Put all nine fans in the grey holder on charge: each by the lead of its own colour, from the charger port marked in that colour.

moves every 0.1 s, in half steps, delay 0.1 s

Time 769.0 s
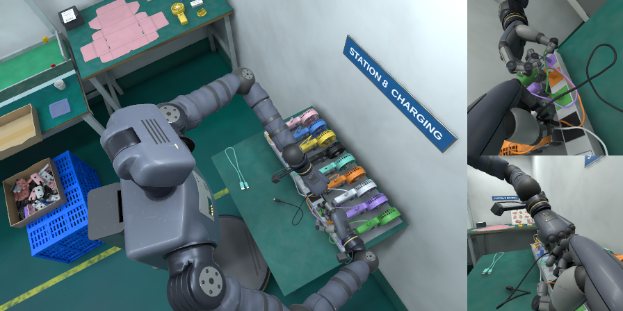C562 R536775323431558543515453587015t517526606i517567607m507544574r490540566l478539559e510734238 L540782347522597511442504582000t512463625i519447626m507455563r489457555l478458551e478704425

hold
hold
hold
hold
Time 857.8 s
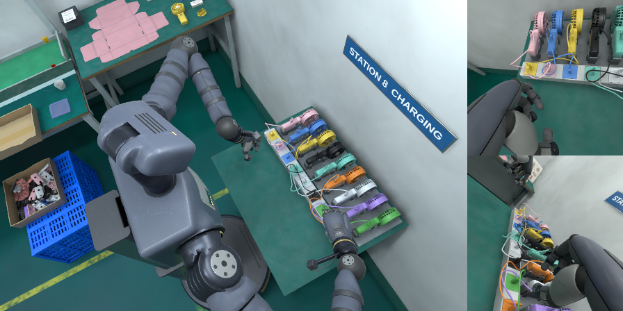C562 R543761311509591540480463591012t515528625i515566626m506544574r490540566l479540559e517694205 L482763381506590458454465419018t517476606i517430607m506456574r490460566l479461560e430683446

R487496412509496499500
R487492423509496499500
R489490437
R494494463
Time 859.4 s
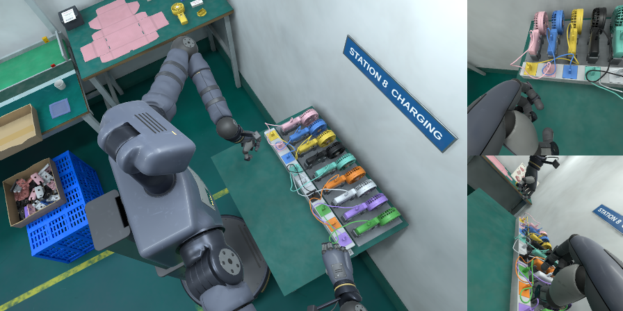C562 R539759287507587548478455586012t515528625i515566626m506544574r490540566l479540559e504682194 L482763381506590458454465419018t517476606i517430607m506456574r490460566l479461560e430683446

hold
hold
hold
hold
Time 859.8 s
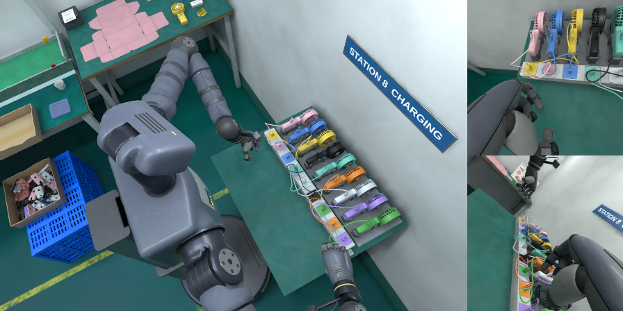C562 R539759287507587548478455586012t515528625i515566626m506544574r490540566l479540559e504682194 L482763381506590458454465419018t517476606i517430607m506456574r490460566l479461560e430683446

done
